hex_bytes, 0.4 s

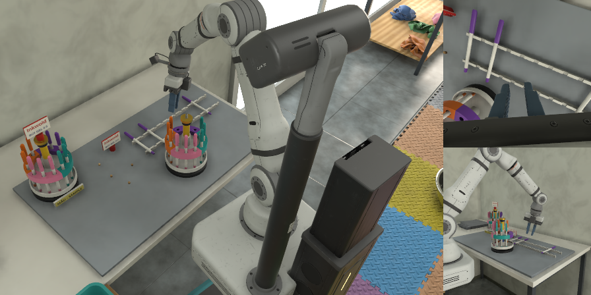R -104 927 1117, -12 97 -22, 27 24 93, 22. Base. Camera 1033, 4 70 71, 100 -6 0

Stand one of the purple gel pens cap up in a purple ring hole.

A6078794A73A57BA6FCC3800800800
